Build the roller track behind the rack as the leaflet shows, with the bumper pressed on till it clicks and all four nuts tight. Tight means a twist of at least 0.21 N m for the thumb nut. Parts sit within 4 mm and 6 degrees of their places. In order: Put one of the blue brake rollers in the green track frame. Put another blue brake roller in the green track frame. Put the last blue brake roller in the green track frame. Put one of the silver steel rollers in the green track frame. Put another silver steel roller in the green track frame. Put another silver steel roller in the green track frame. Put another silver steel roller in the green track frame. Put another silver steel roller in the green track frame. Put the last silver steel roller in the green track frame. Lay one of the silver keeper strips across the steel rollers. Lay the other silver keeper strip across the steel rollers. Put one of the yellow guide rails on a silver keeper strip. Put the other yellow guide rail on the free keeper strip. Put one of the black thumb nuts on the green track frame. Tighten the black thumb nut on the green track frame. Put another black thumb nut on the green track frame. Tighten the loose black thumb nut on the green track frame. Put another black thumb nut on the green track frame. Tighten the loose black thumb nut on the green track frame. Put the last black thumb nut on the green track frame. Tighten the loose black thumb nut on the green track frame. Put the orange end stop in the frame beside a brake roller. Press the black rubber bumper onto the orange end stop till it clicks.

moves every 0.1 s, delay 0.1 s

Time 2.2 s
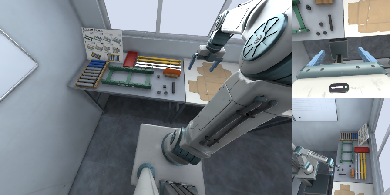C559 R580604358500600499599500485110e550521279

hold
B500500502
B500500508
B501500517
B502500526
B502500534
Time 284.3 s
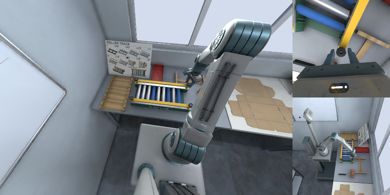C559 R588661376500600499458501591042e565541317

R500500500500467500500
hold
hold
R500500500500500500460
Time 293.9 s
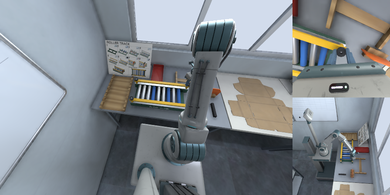C559 R588662376500600499598501520029e548543324

R500500501500555499500
R500500500500555500500e480509509
R500500500500555500500
R500501500500555499500
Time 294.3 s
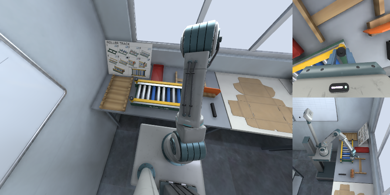C559 R588662376500600499582500443029e541546328

R500501500500555500500
R500501500500555500500
R500501500500555499500e479514510
R500501500500555500500
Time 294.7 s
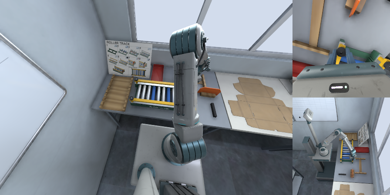C559 R588661376500600499517499401029e533550331

R500501500500555500500
R500501500500555500500
R500501500500555500500e481517509
R500501500500555500500
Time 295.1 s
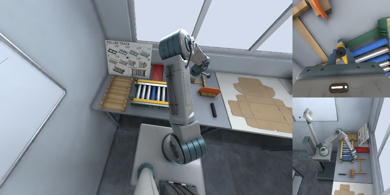C559 R588662376500600499441499419029e526556334

R500501499500555500500
R500501499500551500514
R500501499500533500500
hold
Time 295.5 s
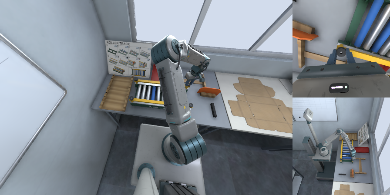C559 R588662376500600500403500475029e519562338

hold
R500500500499496500500
R500500500499478500500e503497499
R501500500500458500500
